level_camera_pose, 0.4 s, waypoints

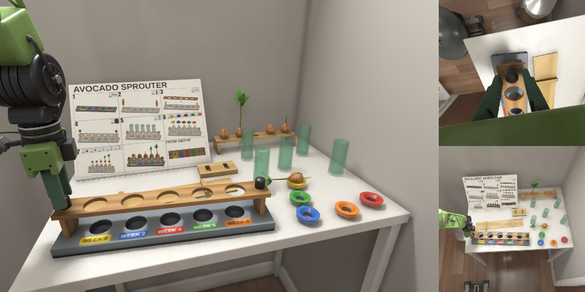R -320 306 427, 0 100 0, -32 0 95, 38. Base. Camera 402, 0 40 92, 100 1 0
R420576357500600500468500595038 B500500500

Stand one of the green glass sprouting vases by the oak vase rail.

R433570363
